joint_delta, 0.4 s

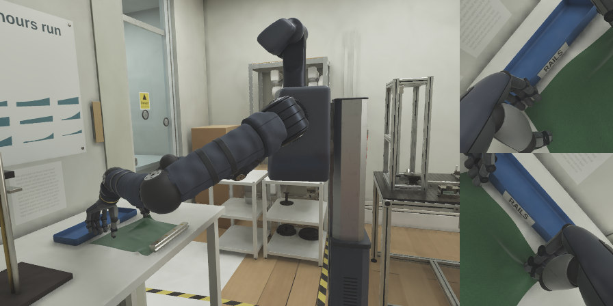R joints 44 9 -50 82 15 -77 41, 621 -13 34, 0 0 -100, 99 14 0, 0, tips 14 45 122, 24 44 124, 3 48 126, -13 47 122, -28 49 109. L joints 59 37 -69 80 54 -52 20, 652 167 37, 1 0 -100, -91 41 -1, 48, tips 15 -15 125, 22 -78 126, 4 -77 126, -13 -78 122, -29 -80 110. Torso joints 787. Base. Camera 1 976 421, 26 -95 -14, -97 -26 -4

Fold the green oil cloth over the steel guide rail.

Rt504516493i496492496m502494496r500500500l500500500 L502490500497493497507508t500503499i499496499m500495499r501496500l501495499 B500500500
